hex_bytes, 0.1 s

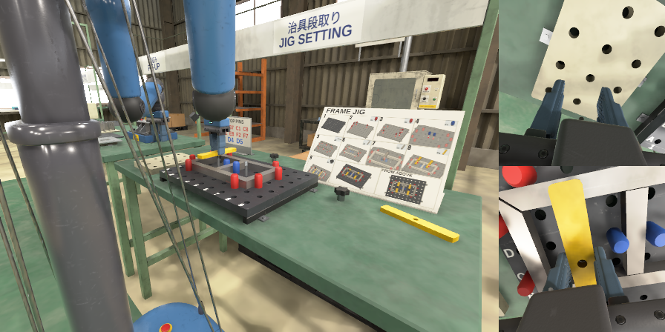R -120 198 870, 0 100 0, 72 0 -69, 30. L -407 182 1054, 0 100 0, 88 0 -48, 42. Base. Camera 306, 0 29 96, 100 0 0

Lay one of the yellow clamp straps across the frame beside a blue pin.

809800846800800800FF08008008008008008008E5800800800
